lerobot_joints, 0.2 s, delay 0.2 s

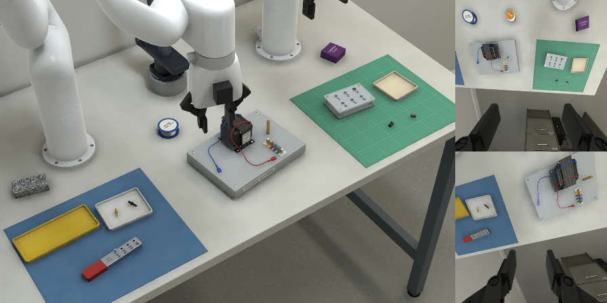R joints 65 -18 -34 126 -11 69 -126, 416 -148 260, 0 0 -100, 31 95 0, 46. L joints 43 -27 -13 119 -6 87 -148, 366 184 368, 0 0 -100, 0 100 0, 89. Camera 1336 -815 1281, -57 43 -70, 61 79 -1
{"right_j1.pos": 65.1, "right_j2.pos": -17.7, "right_j3.pos": -34.0, "right_j4.pos": 126.4, "right_j5.pos": -10.5, "right_j6.pos": 68.9, "right_j7.pos": -125.9, "right_grip.pos": 52, "left_j1.pos": 42.5, "left_j2.pos": -27.2, "left_j3.pos": -12.6, "left_j4.pos": 119.1, "left_j5.pos": -5.7, "left_j6.pos": 87.5, "left_j7.pos": -148.5, "left_grip.pos": 100}

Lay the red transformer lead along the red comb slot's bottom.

{"right_j1.pos": 66.0, "right_j2.pos": -3.1, "right_j3.pos": -27.7, "right_j4.pos": 125.4, "right_j5.pos": -1.6, "right_j6.pos": 57.4, "right_j7.pos": -90.5, "right_grip.pos": 20, "left_j1.pos": 41.4, "left_j2.pos": -29.5, "left_j3.pos": -14.3, "left_j4.pos": 120.5, "left_j5.pos": -7.0, "left_j6.pos": 88.3, "left_j7.pos": -150.9, "left_grip.pos": 100}
